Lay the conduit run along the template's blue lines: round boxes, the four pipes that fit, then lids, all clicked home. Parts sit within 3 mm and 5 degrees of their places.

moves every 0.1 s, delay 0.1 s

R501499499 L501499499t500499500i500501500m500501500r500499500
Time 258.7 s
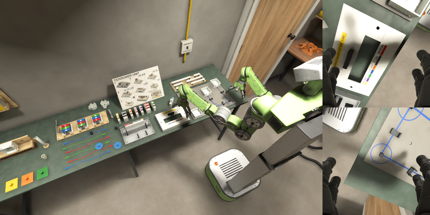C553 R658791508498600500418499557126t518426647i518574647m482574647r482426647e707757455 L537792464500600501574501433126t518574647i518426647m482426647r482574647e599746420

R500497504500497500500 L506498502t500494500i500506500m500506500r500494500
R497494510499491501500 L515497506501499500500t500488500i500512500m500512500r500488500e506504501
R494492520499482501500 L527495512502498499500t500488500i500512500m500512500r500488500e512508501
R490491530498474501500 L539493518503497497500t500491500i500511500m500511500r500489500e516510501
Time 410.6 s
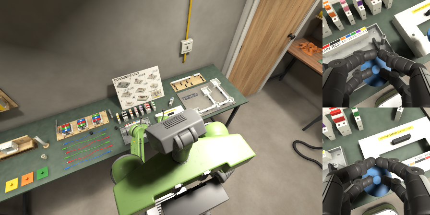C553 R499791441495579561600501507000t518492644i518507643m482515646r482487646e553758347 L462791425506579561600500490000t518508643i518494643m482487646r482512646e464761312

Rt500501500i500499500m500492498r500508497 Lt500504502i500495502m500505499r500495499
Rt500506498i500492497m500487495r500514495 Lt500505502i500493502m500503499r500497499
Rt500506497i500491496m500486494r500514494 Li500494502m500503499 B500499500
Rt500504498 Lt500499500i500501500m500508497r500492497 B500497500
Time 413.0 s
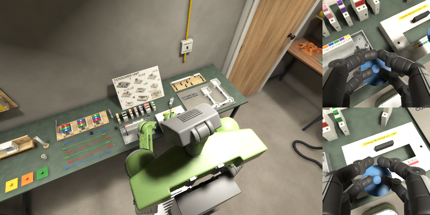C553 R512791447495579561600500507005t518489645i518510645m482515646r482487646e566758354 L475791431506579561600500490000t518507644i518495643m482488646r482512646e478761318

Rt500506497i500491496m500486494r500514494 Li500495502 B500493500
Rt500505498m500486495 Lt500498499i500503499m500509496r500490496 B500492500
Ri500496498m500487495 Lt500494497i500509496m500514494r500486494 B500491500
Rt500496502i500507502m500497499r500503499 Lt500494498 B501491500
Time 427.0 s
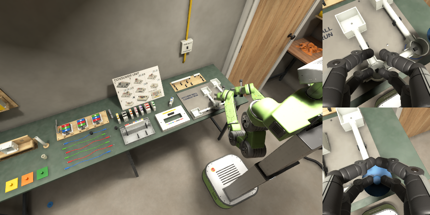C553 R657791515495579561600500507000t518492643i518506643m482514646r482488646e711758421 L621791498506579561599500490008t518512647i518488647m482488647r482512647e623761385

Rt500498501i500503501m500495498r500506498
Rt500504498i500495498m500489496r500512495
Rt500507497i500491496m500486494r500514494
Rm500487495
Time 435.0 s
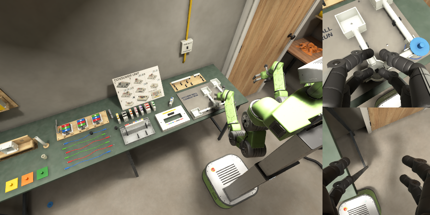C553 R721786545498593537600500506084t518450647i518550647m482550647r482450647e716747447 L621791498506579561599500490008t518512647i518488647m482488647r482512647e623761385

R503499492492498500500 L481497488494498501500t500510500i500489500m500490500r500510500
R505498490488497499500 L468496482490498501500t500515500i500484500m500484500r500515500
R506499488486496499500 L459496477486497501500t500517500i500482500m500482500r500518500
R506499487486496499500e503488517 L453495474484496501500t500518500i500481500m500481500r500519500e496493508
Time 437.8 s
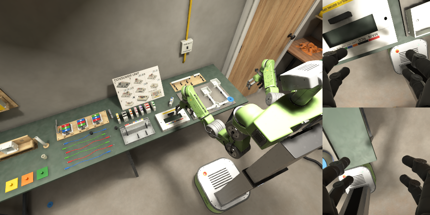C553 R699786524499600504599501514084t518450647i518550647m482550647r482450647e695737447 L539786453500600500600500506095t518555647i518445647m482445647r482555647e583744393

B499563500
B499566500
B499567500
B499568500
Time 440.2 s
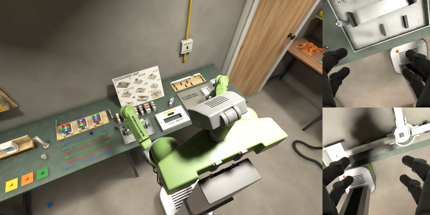C553 R604786481499600504599501514084t518450647i518550647m482550647r482450647e596737403 L443786411500600500600500505095t518555647i518445647m482445647r482555647e485744349

B497500500
B489500500
B479499499
B469499499
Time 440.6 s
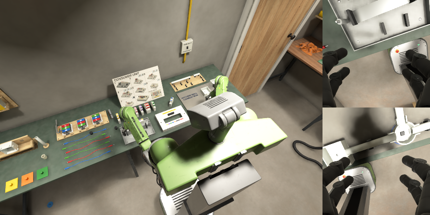C553 R604786480499600503599500514084t518450647i518550647m482550647r482450647e597737401 L444786409500600500600500505095t518555647i518445647m482445647r482555647e485744347

B460499499
B451499499
B445499499
B439499499
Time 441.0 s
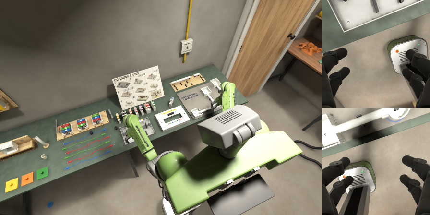C553 R613786462499600504599500513084t518450647i518550647m482550647r482450647e604737386 L452786392500600500600500505095t518555647i518445647m482445647r482555647e493744332

B436498499
B433498498
B431498498
B431499499
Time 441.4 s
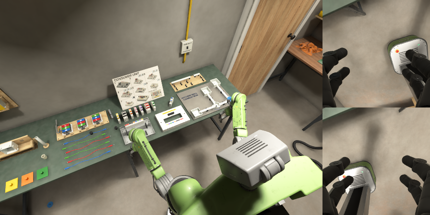C553 R625786436499600504599500513084t518450647i518550647m482550647r482450647e616737361 L464786367500600500600500504095t518555647i518445647m482445647r482555647e504744308

B433498499
B437499499
B442499499
B447499499
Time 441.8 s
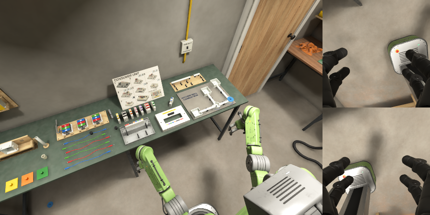C553 R637785409499600504599501513084t518450647i518550647m482550647r482450647e628737335 L476785340500600500600500504095t518555647i518445647m482445647r482555647e515744282

B454498499
B463499499
B472499499
B481500499
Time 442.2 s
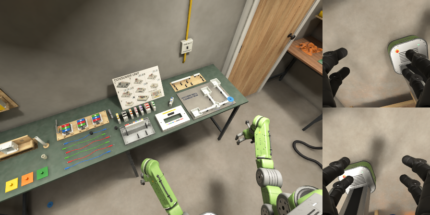C553 R645785392499600504599501512084t518450647i518550647m482550647r482450647e636737316 L484785324500600500600500504095t518555647i518445647m482445647r482555647e523744264

hold
hold
hold
hold
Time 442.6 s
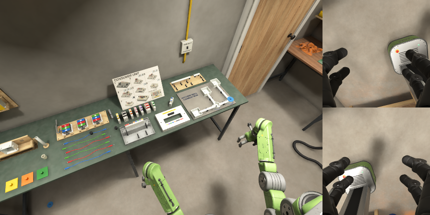C553 R646785389499600504599500512084t518450647i518550647m482550647r482450647e638737311 L485786321500600500600500504095t518555647i518445647m482445647r482555647e525744259

hold
hold
hold
hold
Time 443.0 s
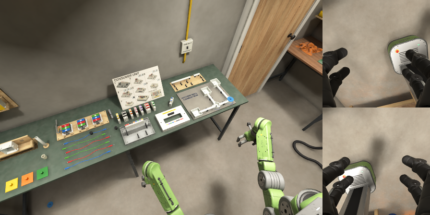C553 R646786390499600504599500512084t518450647i518550647m482550647r482450647e638737311 L485786322500600500600500504095t518555647i518445647m482445647r482555647e525744259

hold
hold
R491502503504500500500 L497502504505497500500
R481503506510500501500 L493503509510494501500
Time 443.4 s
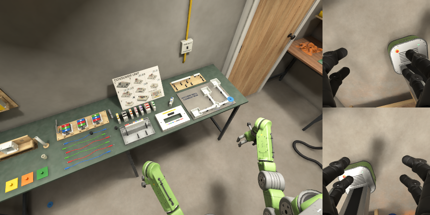C553 R646786390499600505599500512084t518450647i518550647m482550647r482450647e638737312 L485786322500600501600500504095t518555647i518445647m482445647r482555647e525744259

R469506511517500502500 L489507514517490502500
R458508515522499502500 L485509520523486503500
R452510517524499503500 L484511524526484504500
R451511519525499503500 L483511526526484506500
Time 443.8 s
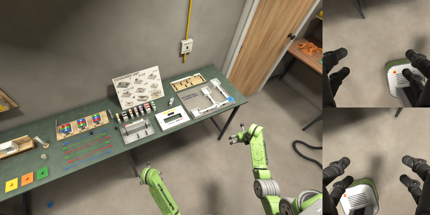C553 R631789396497595530599500513084t518450647i518550647m482550647r482450647e634746304 L479789330494596527598500521095t518555647i518445647m482445647r482555647e526752256

R452512520526500503500 L484512527526484508500
R453512520526500504500 L484511527525484510500
R455510518524499504500 L486510525523485511500
R461509516521499503500 L488509521520487511500
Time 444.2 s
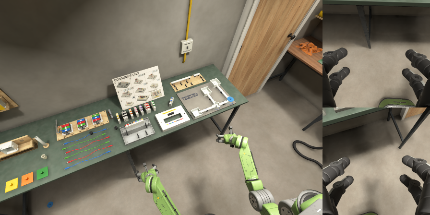C553 R610794406492579561599500513084t518450647i518550647m482550647r482450647e630758294 L471794343474580555590500543095t518555647i518445647m482445647r482555647e531762249

R471506511516499502500 L492507515515490508500
R482504507511499502500 L496504509510494505500
R492502503 L498501504505497503500
hold
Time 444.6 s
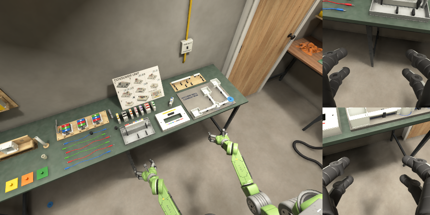C553 R599796410490565575599500514084t518450647i518550647m482550647r482450647e628763290 L467796349459565564584500554095t518555647i518445647m482445647r482555647e535767245

R500499499
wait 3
R501499499
R502499500
hold
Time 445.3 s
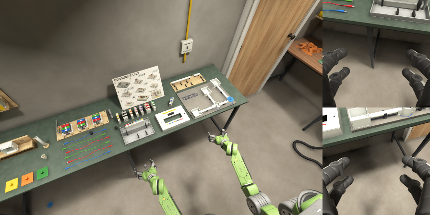C553 R599796410489565576599500514084t518450647i518550647m482550647r482450647e628764289 L467796349458565564584500555095t518555647i518445647m482445647r482555647e535768245

hold
hold
R500500499
R500503499 L501502499e500504501
R500506499 L501506499e500507501
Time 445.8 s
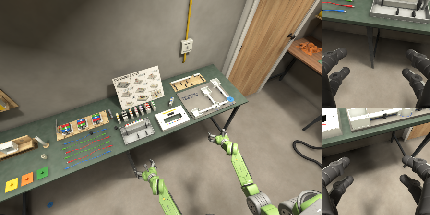C553 R599796411489565576599500514084t518450647i518550647m482550647r482450647e628764290 L467796349458565564584500555095t518555647i518445647m482445647r482555647e535768245

R500509499e500508500 L500509499e499511501
R501511499e500511500 L500511500e499514501
R501515498e500516500 L500515499e500517501
R500518499e500519500 L501519499e500520500
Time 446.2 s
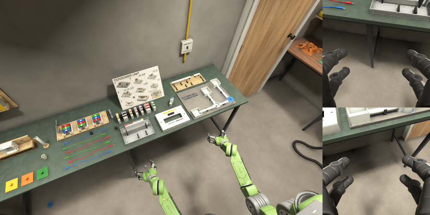C553 R599801411489565576599500514084t518450647i518550647m482550647r482450647e628767290 L467801349458565564584500555095t518555647i518445647m482445647r482555647e535772245

R500521499e500521500 L501521499e500521500
R500524499e500522500 L500524499e500522500
R501526499e500523500 L500526499e500523500
R501524500e500523500 L500525499e500523500
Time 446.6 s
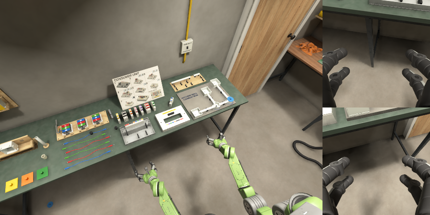C553 R599811410489565576599500514084t518450647i518550647m482550647r482450647e628776289 L467811349458565564584500554095t518555647i518445647m482445647r482555647e535781245

R500522500e500523501 L501522499e500522500
R500520499e500522500 L501520499e500522500
R500522499e500522500 L500521499e500522501
R501522499e500522500 L500521500e500522501
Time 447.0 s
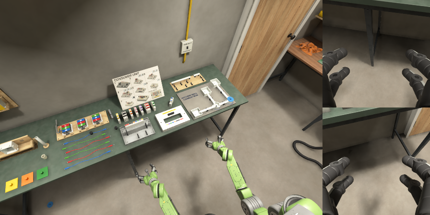C553 R599821411489565576599500514084t518450647i518550647m482550647r482450647e628786289 L468821349458565564584500554095t518555647i518445647m482445647r482555647e535791245

R501521499e500522500 L500521500e500522501
R500521499e500522500 L501522499e500522500
R500520499e500522500 L500520499e500522500
R500520499e500522500 L500520499e500522500
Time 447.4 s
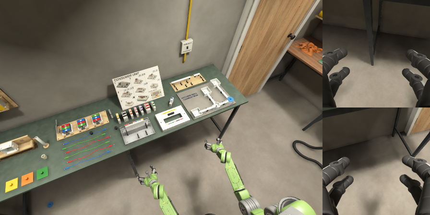C553 R599831411489565576599500514084t518450647i518550647m482550647r482450647e628796289 L468831349458565564584500555095t518555647i518445647m482445647r482555647e535800245

R501521499e500522500 L500521499e500522500
R501521500e500522501 L501522499e500522500
R500522500e500522501 L501521499e500522500
R500521499e500522500 L500521499e500522500
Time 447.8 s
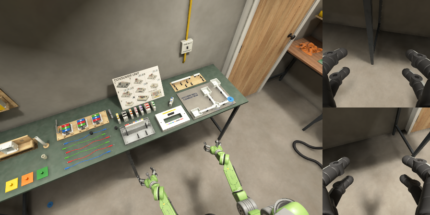C553 R599840411489565576599500514084t518450647i518550647m482550647r482450647e628805289 L467840349458565564584500555095t518555647i518445647m482445647r482555647e535810245

R500521499e500522500 L500522499e500522501
R500520499e500522500 L500520500e500522501
R500522499e500522500 L501521500e500522501
R501521499e500521500 L501520499e500522500
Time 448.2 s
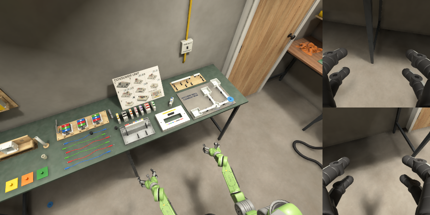C553 R599850411489565576599500514084t518450647i518550647m482550647r482450647e628815289 L467850349458565564584500555095t518555647i518445647m482445647r482555647e535819245

R501521499e500521500 L500521499e500521500
R500520500e500521500 L500520499e500521500
R500519500e500521501 L500519499e500521501
R500520499e500521500 L500520500e500521500
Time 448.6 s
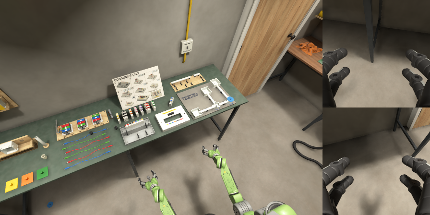C553 R599859411489565576599500514084t518450647i518550647m482550647r482450647e628824289 L467859349458565564584500555095t518555647i518445647m482445647r482555647e535829245

R501519499e500521500 L500520500e500521501
R500520499e500521500 L501520499e500521500
R500520500e500521500 L501520499e500521500
R500521499e500521500 L500520499e500521500
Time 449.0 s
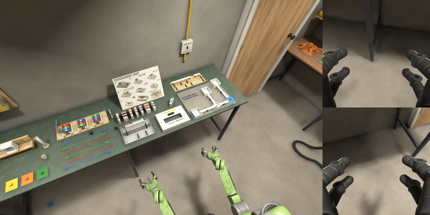C553 R599868410489565576599500514084t518450647i518550647m482550647r482450647e628833289 L468868349458565564584500555095t518555647i518445647m482445647r482555647e535838245

R501520499e500521500 L500520500e500521501
R500520499e500521500 L500520500e500521500
R500521500e500521500 L500521499e500521500
R500521500e500521500 L500521499e500521500
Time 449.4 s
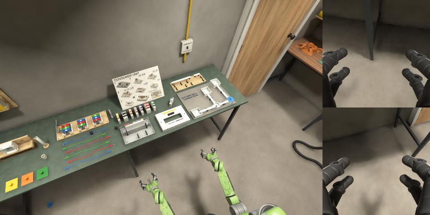C553 R599877410489565576599500514084t518450647i518550647m482550647r482450647e628842289 L467877349458565564584500554095t518555647i518445647m482445647r482555647e535847245

R501519499e500521500 L500520499e500521500
R501519499e500521500 L501519500e500521500
R500520499e500521500 L501519500e500521500
R500520500e500521500 L500519499e500521500
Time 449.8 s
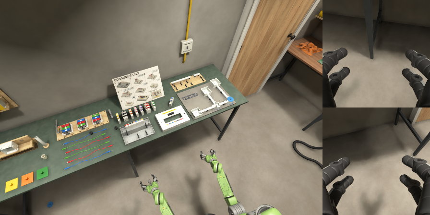C553 R599886410489565576599500514084t518450647i518550647m482550647r482450647e628851289 L468886349458565564584500555095t518555647i518445647m482445647r482555647e535856245

R500518500e500520500 L500518499e500520500
R500516499e500519500 L500516499e500519501
R500512499e500517500 L500513500e499517501
R500509500e500512500 L500509500e500512501
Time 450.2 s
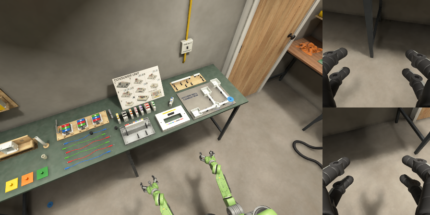C553 R599894410489565576599500514084t518450647i518550647m482550647r482450647e628860289 L467894349458565564584500555095t518555647i518445647m482445647r482555647e535865245

R500505500e500507501 L501505500e500507500
L501502499
R501501499 L500501499
hold
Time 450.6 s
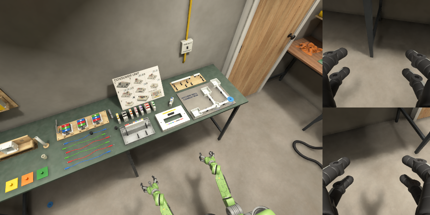C553 R599896411489565576599500514084t518450647i518550647m482550647r482450647e628863290 L468896349458565564584500555095t518555647i518445647m482445647r482555647e535868245

hold
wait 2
R500502499e500503500 L500502499e500503500
R500506499e500507500 L500506499e500507500
R500510500e500511500 L501510500e500511500
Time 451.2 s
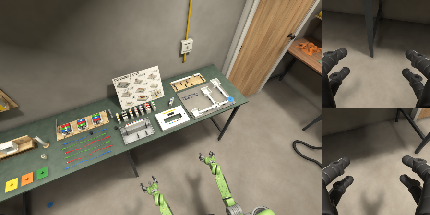C553 R599897410489565576599500514084t518450647i518550647m482550647r482450647e628864289 L467897349458565564584500555095t518555647i518445647m482445647r482555647e535868245

R500513500e500514500 L501513500e500514500
R500517500e500517500 L500517500e500517500
R500521499e500519500 L500520499e500519500
R500523499e500520499 L500523499e500520499
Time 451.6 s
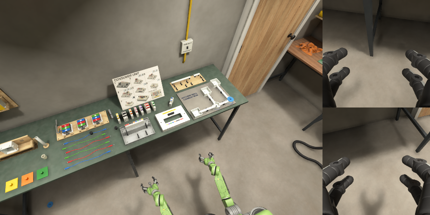C553 R599903411489565576599500514084t518450647i518550647m482550647r482450647e628870290 L467904349458565564584500554095t518555647i518445647m482445647r482555647e535874245

R500523499e500520499 L500523499e500520500
R500520500e500519500 L500520499e500520500
R501518500e500519500 L500518500e500519500
R501518499e500519500 L500518500e500519500
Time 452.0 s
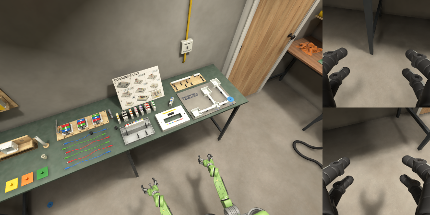C553 R599913411489565576599500514084t518450647i518550647m482550647r482450647e628878289 L467913349458565564584500554095t518555647i518445647m482445647r482555647e535883245

R500519499e500520500 L501519500e500519500
R500518500e500520500 L501518499e500519500
R500519500e500519500 L500519499e500520500
R500519500e500519500 L500519500e500520500
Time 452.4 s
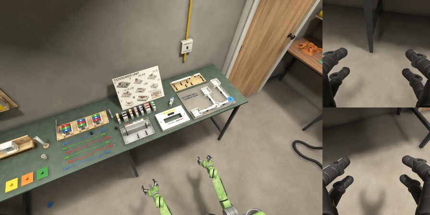C553 R599921411489565576599500514084t518450647i518550647m482550647r482450647e628886289 L468921349458565564584500554095t518555647i518445647m482445647r482555647e535891245

R500519499e500520500 L500518500e500519500
R500518499e500519500 L500518500e500519500
R501518499e500519500 L500519499e500519500
R500518500e500519500 L500519499e500519500
